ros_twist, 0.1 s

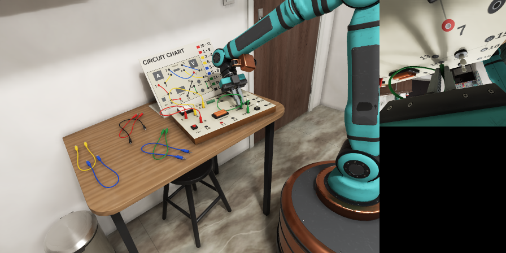R 360 357 822, -71 -7 -70, 10 -99 0, 10. Base. Camera -513 671 1298, 85 -8 -52, -18 -97 -15

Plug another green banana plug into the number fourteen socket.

twist: {linear: {x: 0.007, y: 0.001, z: -0.005}, angular: {x: -0.06, y: 0.11, z: 0.01}}
gripper: {position: 0.000}
cmd_vel: {linear: {x: 0.000, y: 0.000}, angular: {z: 0.00}}
